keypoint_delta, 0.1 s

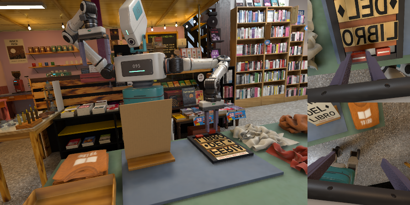R -295 -60 861, 0 100 0, -98 0 19, 128. L 302 357 861, 0 100 0, -98 0 -21, 39. Base. Camera 423, -2 20 98, 100 8 0

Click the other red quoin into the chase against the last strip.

R500500500 L500517500510500502490500498 B500500500
